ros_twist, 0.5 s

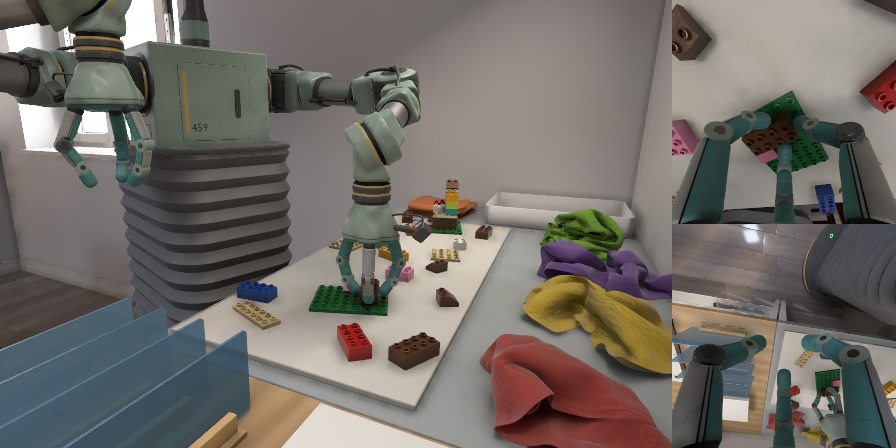R 350 -288 238, 0 0 -100, 0 100 0, 47, tips 0 -31 146, 27 16 147, -27 16 147. L 553 21 42, -2 1 -100, 65 -76 -2, 34, tips 0 21 145, 23 -13 146, -24 -13 146. Base. Camera 1009 -462 317, -72 65 -24, 67 74 0

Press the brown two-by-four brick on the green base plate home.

right_twist: {linear: {x: 0.000, y: 0.000, z: 0.000}, angular: {x: 0.00, y: 0.00, z: 0.00}}
right_gripper: {position: 0.047}
right_thumb: {thumb_x: 0.000, thumb_y: 0.000, thumb_z: 0.000}
right_index: {index_x: 0.000, index_y: 0.000, index_z: 0.000}
right_middle: {middle_x: 0.000, middle_y: 0.000, middle_z: 0.000}
left_twist: {linear: {x: 0.000, y: 0.000, z: 0.042}, angular: {x: -0.02, y: -0.03, z: 0.00}}
left_gripper: {position: 0.042}
left_thumb: {thumb_x: 0.000, thumb_y: 0.012, thumb_z: 0.002}
left_index: {index_x: 0.002, index_y: -0.002, index_z: 0.000}
left_middle: {middle_x: -0.002, middle_y: -0.001, middle_z: 0.000}
cmd_vel: {linear: {x: 0.000, y: 0.000}, angular: {z: 0.000}}
